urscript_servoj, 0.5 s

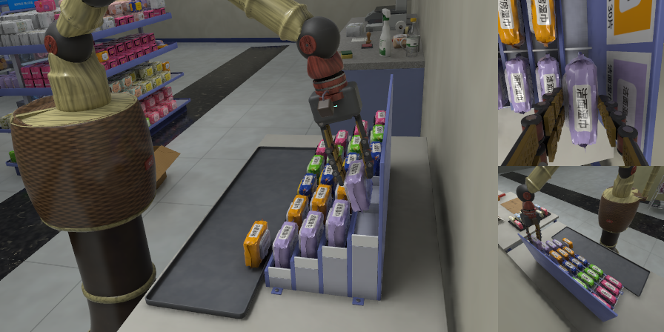R joints 24 50 18 53 6 45 -110, 808 -321 273, 24 -3 -97, 96 -13 24, 44. Torso joints 406. Base. Camera 780 -1194 678, -20 89 -40, 98 17 -10
servoj([0.4150, 0.8685, 0.3217, 0.9236, 0.0964, 0.7899, -1.9146])
rq_move(170)
set_torso([0.406])
set_base([0.000, 0.000, 0.0000])

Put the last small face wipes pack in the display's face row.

servoj([0.4151, 0.9284, 0.3280, 0.8918, 0.1005, 0.7553, -1.9201])
rq_move(175)
set_base([0.000, 0.000, 0.0001])
